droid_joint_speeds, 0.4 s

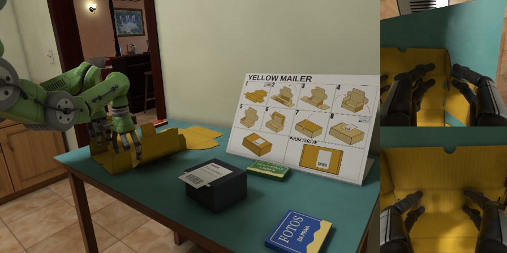R joints -33 -6 52 51 139 121 85, 448 43 17, 1 0 -100, 6 100 1, 79, tips 18 -48 146, 18 47 146, -18 47 146, -18 -49 146. L joints -6 -33 64 77 128 137 40, 404 163 56, 0 0 -100, 7 100 0, 34, tips 18 25 147, 18 -25 146, -18 -25 147, -18 25 147. Torso joints 710. Base. Camera 40 -821 388, 61 73 -29, 75 -66 -8

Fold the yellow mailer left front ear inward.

[0.00, 0.00, 0.00, 0.00, 0.00, 0.00, 0.00, 0.34, 0.000, 0.000, 0.000, 0.000, 0.003, 0.002, 0.000, 0.000, 0.000, 0.000, 0.000, 0.000, 0.01, 0.02, -0.01, -0.02, 0.01, -0.01, 0.00, 0.73, 0.000, 0.000, 0.000, 0.000, 0.000, 0.000, 0.000, 0.000, 0.000, 0.000, 0.000, 0.000, 0.000, 0.000, 0.000, 0.000]
